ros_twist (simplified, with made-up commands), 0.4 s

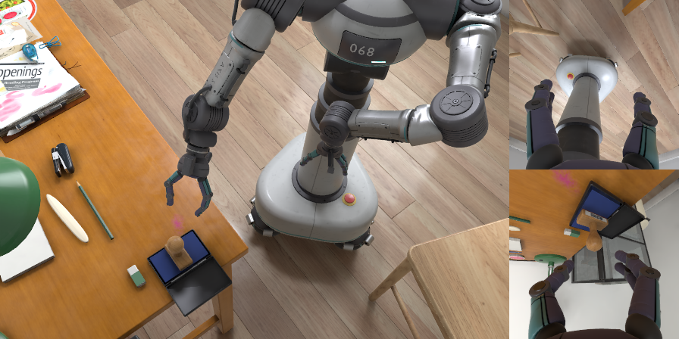R 452 -287 838, 70 -10 -71, 14 99 0, 44, tips 0 -28 96, 8 28 97, -8 28 97. L 224 -31 687, 0 0 -100, 0 -100 0, 83, tips 0 50 96, 8 -49 97, -8 -49 97. Camera 797 -121 1577, -51 -6 -86, -18 98 3

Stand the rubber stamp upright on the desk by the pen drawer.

right_twist: {linear: {x: 0.019, y: 0.000, z: -0.017}, angular: {x: 0.00, y: 0.00, z: 0.00}}
right_gripper: {position: 0.051}
right_thumb: {thumb_x: 0.000, thumb_y: 0.000, thumb_z: 0.000}
right_index: {index_x: 0.000, index_y: 0.000, index_z: 0.000}
right_middle: {middle_x: 0.000, middle_y: 0.000, middle_z: 0.000}
left_twist: {linear: {x: 0.000, y: 0.000, z: 0.000}, angular: {x: 0.00, y: 0.00, z: 0.00}}
left_gripper: {position: 0.083}
left_thumb: {thumb_x: 0.000, thumb_y: 0.000, thumb_z: 0.000}
left_index: {index_x: 0.000, index_y: 0.000, index_z: 0.000}
left_middle: {middle_x: 0.000, middle_y: 0.000, middle_z: 0.000}
